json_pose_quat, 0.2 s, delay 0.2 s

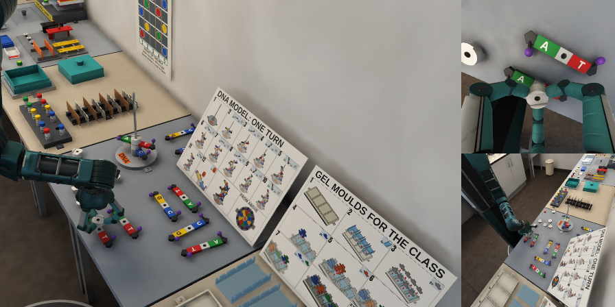R 237 -22 32, 0 0 -100, 2 -100 0, 28, tips 0 -24 135, 19 11 135, -18 11 136. Base. Camera -36 -939 1016, 48 63 -61, 83 -56 8
{"arm": {"position": [0.237, -0.022, 0.032], "rotation": [0.001, 1.000, 0.009, 0.001], "gripper": 0.028, "thumb": [0.000, -0.024, 0.135], "index": [0.019, 0.011, 0.135], "middle": [-0.018, 0.011, 0.136]}, "base": [0.000, 0.000, 0.000]}

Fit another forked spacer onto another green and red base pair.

{"arm": {"position": [0.237, -0.023, 0.030], "rotation": [0.006, 1.000, 0.004, 0.002], "gripper": 0.013, "thumb": [0.000, -0.015, 0.131], "index": [0.007, 0.002, 0.127], "middle": [-0.006, 0.003, 0.128]}}
